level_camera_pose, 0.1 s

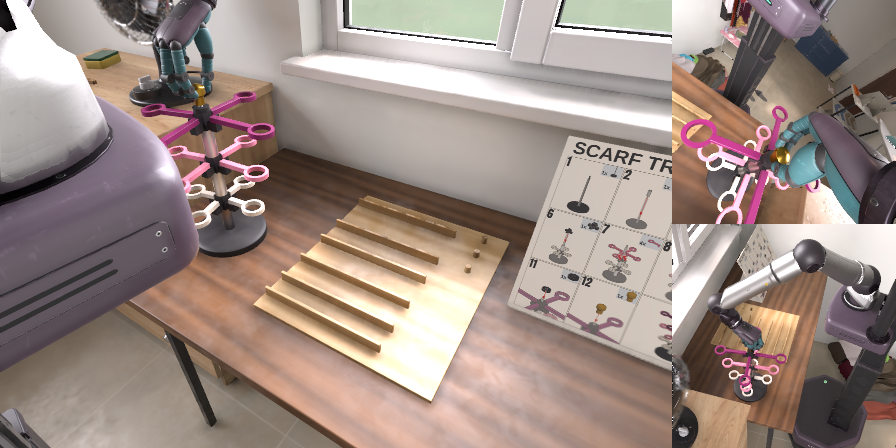R -249 238 703, 0 100 0, -55 0 -84, 21, tips 15 27 125, 23 62 125, 6 64 125, -9 41 58, -21 40 53. Base. Camera 563, -2 61 79, 100 3 0
R438560426500600500445500416021t500500500i500500500m500500500r500500500l500500500 B500500500

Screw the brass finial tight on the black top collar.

R438559426500600500420500440006t502514497i499495498m499494498r499501498l500501499
